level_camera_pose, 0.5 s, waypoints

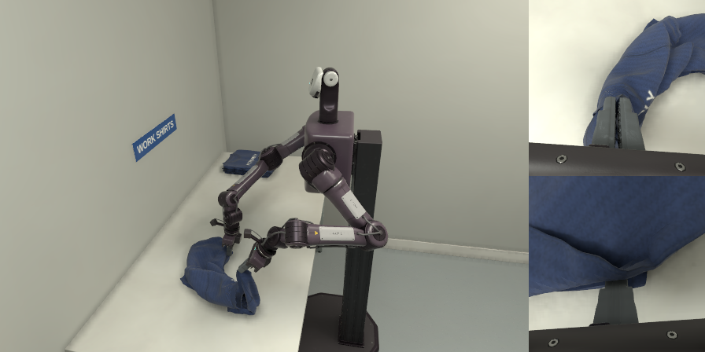R -203 1086 1318, -16 99 4, 22 0 97, 0. L -116 906 1011, -65 74 15, 22 0 98, 3. Base. Camera 1909, -2 47 88, 100 4 0
R449772579484599504522500597000 L471726503435574515522500598003 B500500500

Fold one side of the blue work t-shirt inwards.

R449771579484599503522500597045 L471726503435574515522500597000
